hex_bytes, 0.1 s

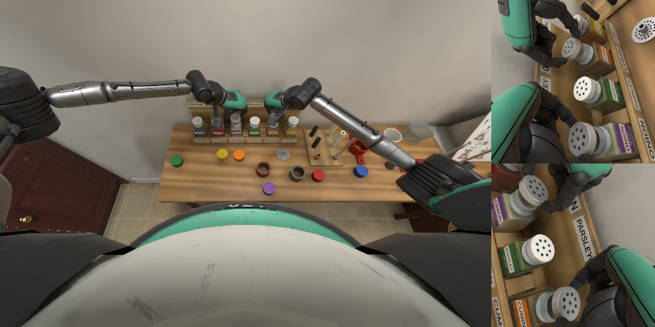R 113 494 451, 19 97 16, -65 0 76, 22, tips 15 21 124, 15 72 125, 6 45 66, -10 42 58, -21 41 53. L -39 491 447, -10 96 26, -94 -1 -34, 22, tips 15 -21 125, 15 -71 126, 6 -45 65, -10 -42 58, -22 -41 52. Base. Head 0 63. Camera 1434, 0 90 44, 100 0 0

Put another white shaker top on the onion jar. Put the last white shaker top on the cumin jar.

8027F88388117EB7FBEDA8008008008008008008008008008008008008008008008027FA838800800800EE4800800800800800800800800800800800800800800800800800800800800
